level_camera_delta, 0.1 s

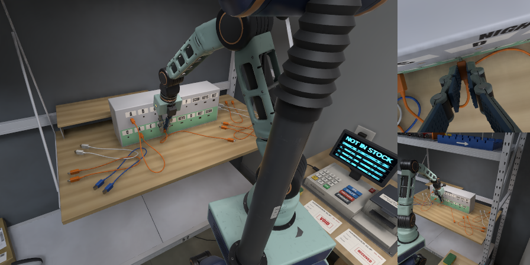R -133 521 806, -17 94 28, 85 0 52, 12. Camera 583, 2 56 83, 100 -4 0

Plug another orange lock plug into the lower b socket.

R495501509501500501488
